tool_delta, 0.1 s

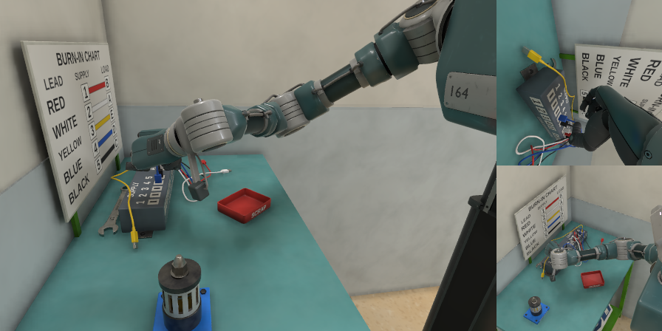R -190 254 571, -14 61 78, -98 2 -19, 14, tips 17 26 106, 17 68 108, 6 43 74, -10 40 67, -21 39 59. Base. Camera 1194, 2 39 92, 100 -4 0

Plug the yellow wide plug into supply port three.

R500500493500502500501t500500500i500500500m500501500l500500500 B500500500
